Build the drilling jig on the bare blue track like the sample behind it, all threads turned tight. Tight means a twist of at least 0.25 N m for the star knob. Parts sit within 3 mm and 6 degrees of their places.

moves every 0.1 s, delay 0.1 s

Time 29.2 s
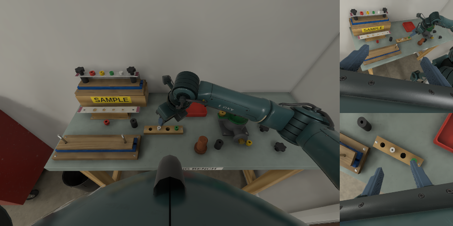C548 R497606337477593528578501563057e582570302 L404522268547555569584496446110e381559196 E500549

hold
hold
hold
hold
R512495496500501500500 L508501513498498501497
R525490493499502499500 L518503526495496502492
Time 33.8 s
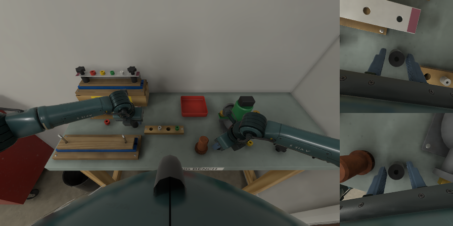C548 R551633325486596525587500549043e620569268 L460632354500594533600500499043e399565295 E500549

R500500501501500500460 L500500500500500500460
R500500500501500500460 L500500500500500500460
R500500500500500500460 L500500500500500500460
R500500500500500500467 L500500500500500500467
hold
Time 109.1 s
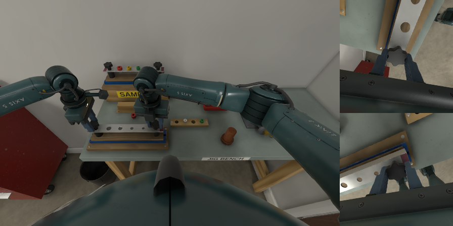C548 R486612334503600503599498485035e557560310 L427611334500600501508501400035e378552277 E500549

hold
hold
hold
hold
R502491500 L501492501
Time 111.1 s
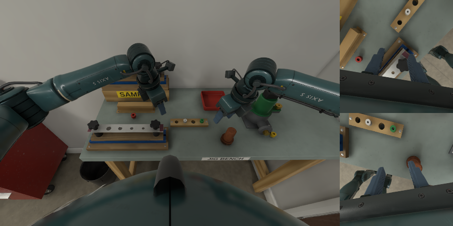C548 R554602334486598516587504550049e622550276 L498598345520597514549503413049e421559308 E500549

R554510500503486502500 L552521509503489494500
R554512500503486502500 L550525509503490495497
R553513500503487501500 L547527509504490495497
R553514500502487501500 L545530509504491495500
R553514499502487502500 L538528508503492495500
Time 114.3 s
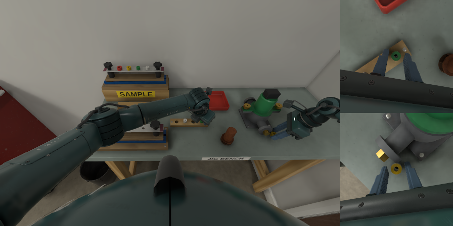C548 R615633337471594517551500586035e630551258 L540631354527592528570500429032e459572304 E500549

hold
hold
hold
hold
hold
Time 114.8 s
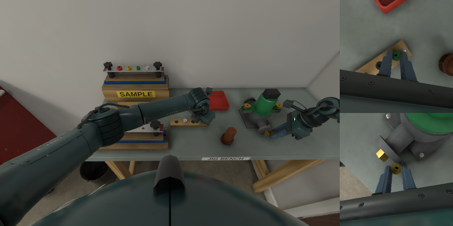C548 R615633337471594517551500586021e630551258 L540631354527592528570500429017e459572304 E500549

hold
L500492500
L499478500
L493466498
L485459495499498500500
L477458493499496500500
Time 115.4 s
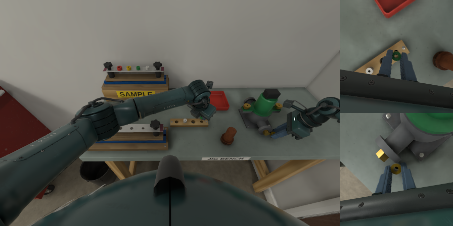C548 R615633337471594517551500586021e630551258 L538621354527592528570501429017e456569306 E500549

L471458492500495500500
L465462491500495500500
L460467489499495500500
L456474488499495500500
L452482486499495500500
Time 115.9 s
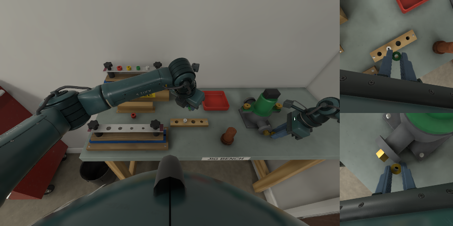C548 R615633337471594517550500586021e630551258 L520600349525592530576500435017e438563310 E500549

L449489486499496500500
L448496485499496500500
L448500485499496500500
L448503485499496500500
L448505485499496500500
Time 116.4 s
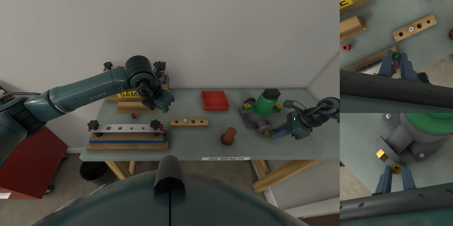C548 R615633337471594517550500586021e630551258 L493596342523592532581500441017e412563304 E500549

L448508486499495500500
L450512486499495500500
L452517487500495501500
L464521490500496501500
L480524494
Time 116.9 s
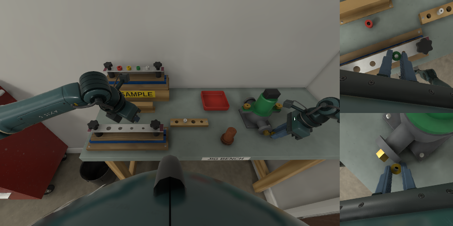C548 R615633337471594517551500586021e630551258 L466602335520592534586500449017e389562287 E500549

R500500501 L493519497
hold
hold
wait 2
L500501501
L500502501500500499500
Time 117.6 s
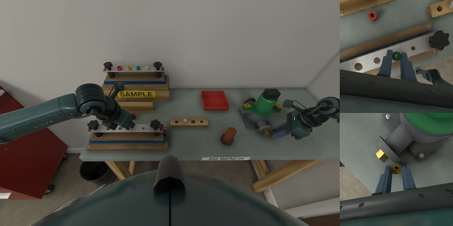C548 R615633337471594517551500586021e630551258 L463609334519592534586500450017e385564282 E500549

L500504500
L499505500
L500505500
L500506500
L500506500
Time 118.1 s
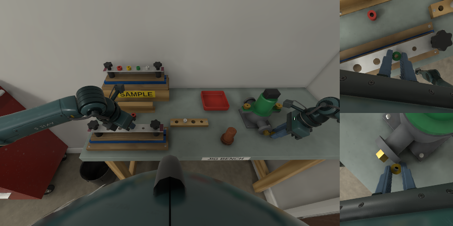C548 R615633337471594517551500586021e630551258 L463611334520592534586500450017e385565281 E500549

L500509500
L500510500
L500510500
L500511500
L500511500
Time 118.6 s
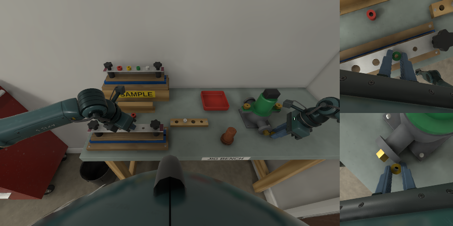C548 R615633337471594517551500586021e630551259 L463612335520592534586500450017e385565281 E500549

L500511500
L499513500
L499515500
L499516499
L500501501499500500500
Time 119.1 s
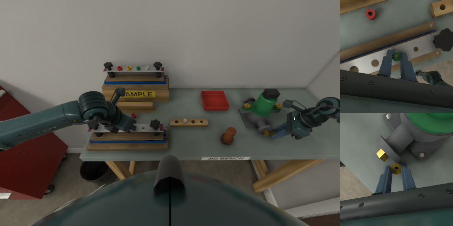C548 R615633337471594517551500586021e630551259 L463614335521591535586500450017e385566281 E500549

L500501501499500501500
hold
hold
hold
hold
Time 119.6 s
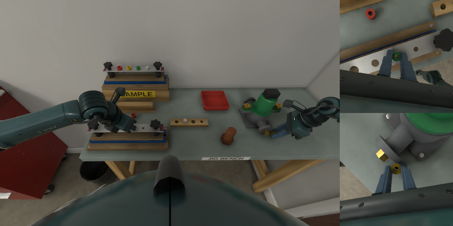C548 R615633337471594517551500586021e630551258 L463614334520592534586500450017e385566281 E500549

L499500500499500500500
L499499500
hold
L500498500500500501500
hold
hold
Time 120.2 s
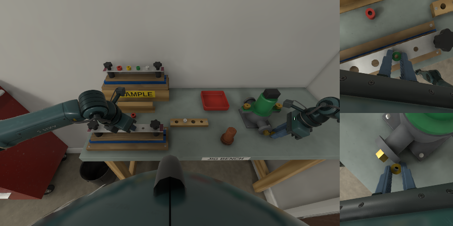C548 R615633337471594517551500586021e630551258 L463614334520592534586499449017e385566281 E500549

hold
L500500500
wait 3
L500500500500500500515
hold
hold
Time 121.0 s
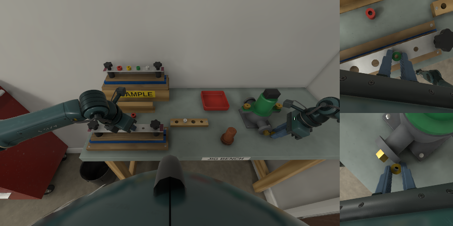C548 R615633337471594517551500586021e630551258 L463613334520592534586500449022e385566281 E500549

hold
R500495500 L499495500
R500482500 L498483501
R498468497 L490475505500498500503
R494458491500501500500 L474480512499493500500
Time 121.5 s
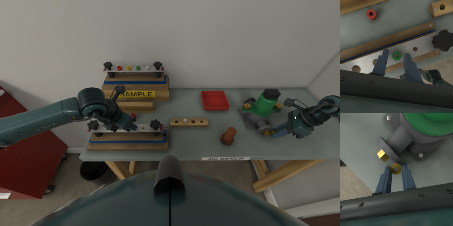C548 R615629337471594517551500586021e630550257 L463610334520592534586500449032e385565281 E500549

R489454485500502500500 L460489518499488500505
R484454482500502500500 L452497521499485500500
R476460481500503500500 L451500522499485501504
R464469485500504500500 L451503522499485501500
R454479489499503500500 L451504522499486501504
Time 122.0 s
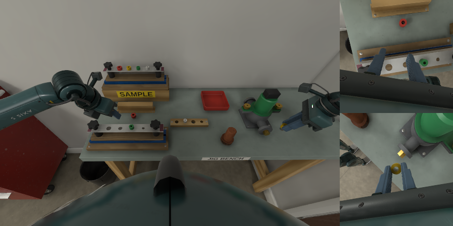C548 R607607329473594519554499584021e634540246 L443605344513593535595499468044e379559276 E500549

R449485493499503501500 L451505522499487501500
R447489494500503501500 L452505522499488501503
R446492495 L453505522499488500500
R446494496500502500500 L456505519500490501500
R446495498500502500500 L466504515500493501500
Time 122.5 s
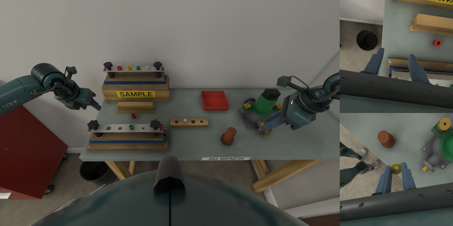C548 R581598325473594519558500582021e633541249 L417607356504594535600499492051e376557272 E500549

R446496498500502501500e489510534 L478503510500495501500
R446497498500502501500e486510537 L491501505
R446498498e482510541
R445499498500502500500e478512543
R445499498
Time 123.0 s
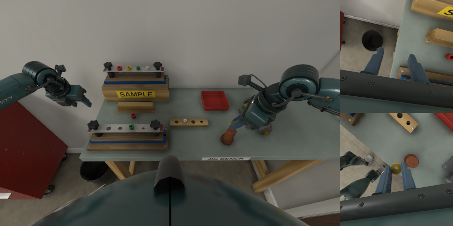C548 R551597324474594520560500580021e627547268 L407608361500594535600500499051e376557273 E500549

R445499499501501501500
R446499499501501501500
R446500499500502501500
R445500499
R445500500500501500500
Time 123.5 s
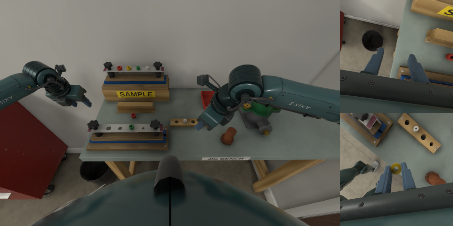C548 R522596323474594521563500578021e609554291 L407608361500594535600500499051e376557273 E500549

R446500500500502500500
R446500500
R445500500501501501500
R445501501501502501500
R446501501
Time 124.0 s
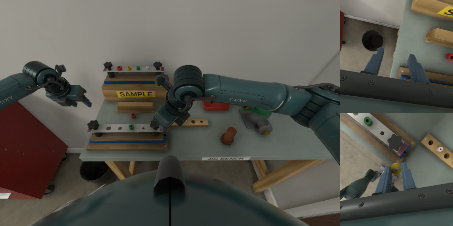C548 R493597323475594521565500576021e581557307 L407608361500594535600500499051e376557273 E500549

R446501503500502500500
R446502504500502500500
R446503506500503501500
R450507511500503501500
R459515521500504500500
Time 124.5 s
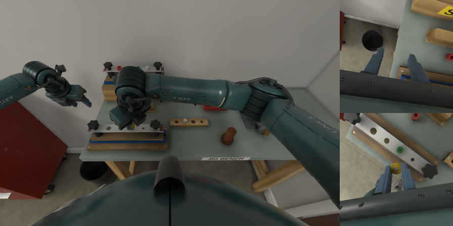C548 R464598325476594522568500573021e552557311 L407609361500594535600500499051e376557273 E500549

R470521526
R484524519501502501500
R495522509 L500500500
R500512503
R501504501
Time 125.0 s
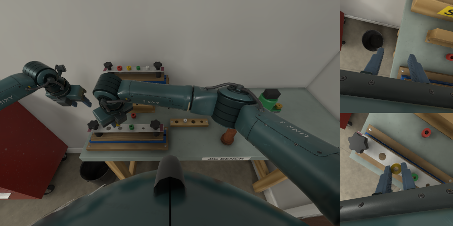C548 R450608334477594524571500570021e537559308 L407609361500594535600500499051e376557273 E500549

hold
hold
hold
R500503500
R500505499
R500506499
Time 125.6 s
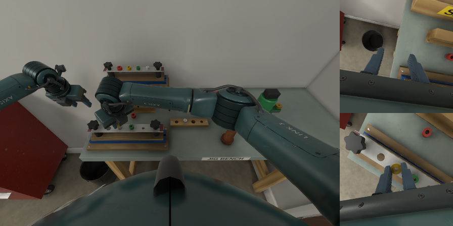C548 R450610334476594524571500570021e537560307 L407609361500594535600500499051e376557273 E500549

R500505499
R500506500
R500505500
hold
hold
R500507500
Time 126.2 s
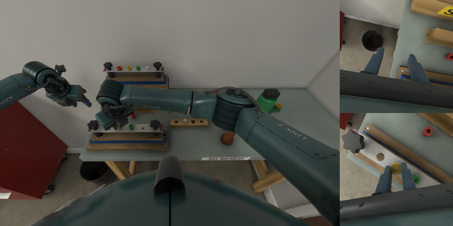C548 R450611334476594525571500570021e537561307 L407608361500594535600500499051e376557273 E500549

R500509500
R500511500
R500514500
R500516500
R500517500
R500518500
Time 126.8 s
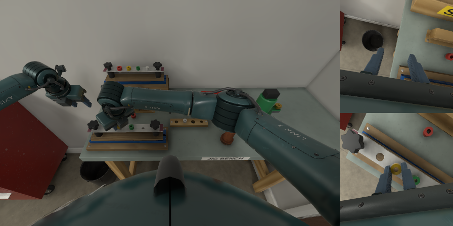C548 R449612334475594525571500570021e537561307 L407608361500594535600500499051e376557273 E500549

R500519500
R500519499
R500519499
R500517500
R500517500
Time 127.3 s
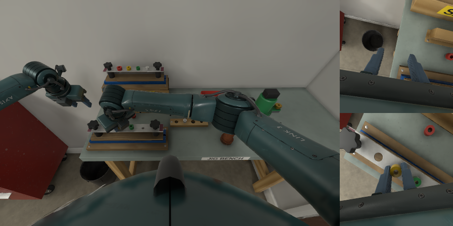C548 R449614335475593525571500570021e537563307 L407608361500594535600500499051e376557273 E500549

hold
R499501501499500499500
hold
hold
R501502499
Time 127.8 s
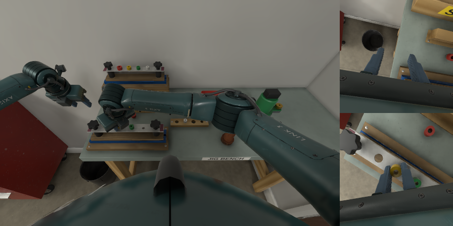C548 R450614334476594525571500570020e537562306 L407609361500594535600500499051e376557272 E500549

hold
hold
R500500499499500499500
R500499499 L500501500
hold
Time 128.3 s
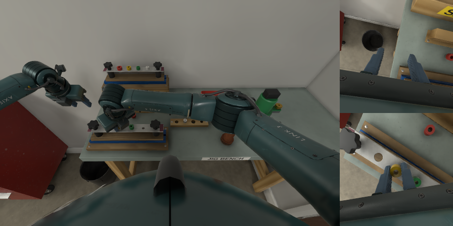C548 R450614334476594524571500570020e537562307 L407608361500594535600500499051e376556273 E500549

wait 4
R501499500
hold
R500499500
hold
hold
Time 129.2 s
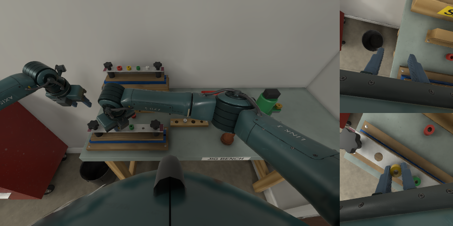C548 R450614334476594524571500570020e537562307 L407609361500594535600500499051e376557273 E500549

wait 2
R500496500
R500492500
R500490500
R500491500
hold
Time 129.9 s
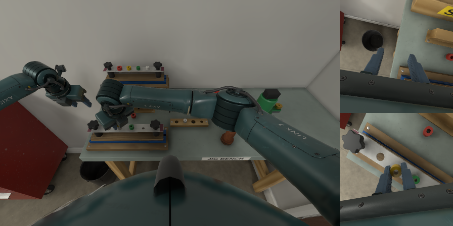C548 R450610334476594524571500570020e537560307 L407609361500594535600500499051e376557273 E500549

hold
hold
R500502500498500498500
R500503500495500495500
R500505499493500492500
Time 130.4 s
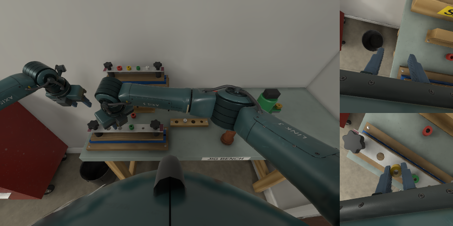C548 R450610334478595522571500570020e536560307 L407609361500594535600500499051e376557273 E500549

R500506498492499491500
R500505499493499493500
R500503499495500496500
hold
hold
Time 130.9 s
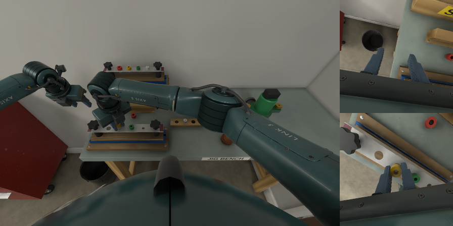C548 R450612334490599510571500570020e527558305 L407609361500594535600500499051e376557273 E500549

hold
R501501501
R503502501501500500500
R503504500
R501505500
R500506500
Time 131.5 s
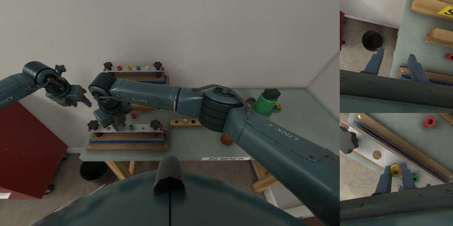C548 R451613334489599511571499570020e529558305 L407609361500594535600500499051e376557273 E500549

R500506500
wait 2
R501504500
R501505500
R501508500
R501510501
